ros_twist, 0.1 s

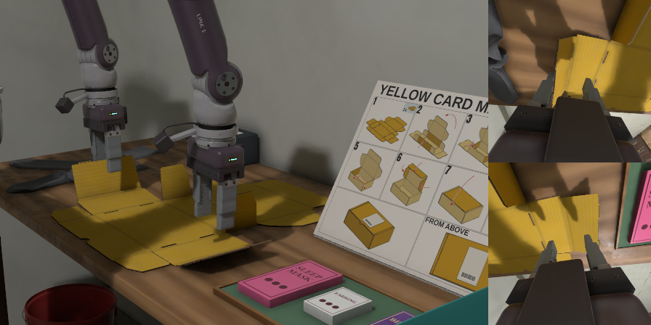R 461 -159 77, 0 6 -100, 1 -100 -6, 56. L 458 240 77, 0 -6 -100, 0 -100 6, 56. Base. Camera -161 -1139 475, 55 79 -26, 82 -57 -1

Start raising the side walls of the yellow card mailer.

right_twist: {linear: {x: -0.002, y: 0.093, z: 0.017}, angular: {x: 0.00, y: 0.00, z: 0.00}}
right_gripper: {position: 0.056}
left_twist: {linear: {x: 0.000, y: -0.092, z: 0.024}, angular: {x: -0.02, y: -0.02, z: 0.01}}
left_gripper: {position: 0.067}
cmd_vel: {linear: {x: 0.000, y: 0.000}, angular: {z: 0.00}}
